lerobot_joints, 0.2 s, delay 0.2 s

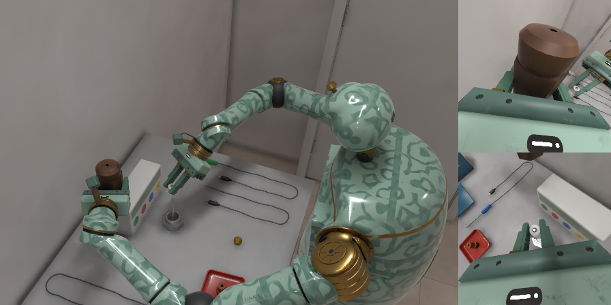R joints 83 31 -79 105 -134 63 6, 538 6 164, 42 57 -71, 81 -59 0, 20. L joints 66 27 -38 67 -92 69 -76, 660 107 238, 35 -90 -27, -93 -36 0, 62. Torso joints 347. Base. Camera 155 862 1199, 18 -70 -69, -95 -31 6
{"right_j1.pos": 82.7, "right_j2.pos": 31.0, "right_j3.pos": -79.5, "right_j4.pos": 105.0, "right_j5.pos": -133.7, "right_j6.pos": 62.9, "right_j7.pos": 5.9, "right_grip.pos": 18, "left_j1.pos": 65.7, "left_j2.pos": 27.3, "left_j3.pos": -37.8, "left_j4.pos": 67.2, "left_j5.pos": -92.4, "left_j6.pos": 69.2, "left_j7.pos": -75.7, "left_grip.pos": 57, "t1.pos": 347.5, "forward.pos": 0.0, "left.pos": 0.0, "turn_left.pos": 0.0}

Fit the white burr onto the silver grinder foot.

{"right_j1.pos": 73.7, "right_j2.pos": 30.2, "right_j3.pos": -83.3, "right_j4.pos": 100.5, "right_j5.pos": -139.6, "right_j6.pos": 53.3, "right_j7.pos": 7.9, "right_grip.pos": 0, "left_j1.pos": 65.6, "left_j2.pos": 27.2, "left_j3.pos": -37.8, "left_j4.pos": 67.1, "left_j5.pos": -92.3, "left_j6.pos": 69.2, "left_j7.pos": -75.9, "left_grip.pos": 48, "t1.pos": 348.6, "forward.pos": 0.2, "left.pos": 0.0, "turn_left.pos": 0.0}
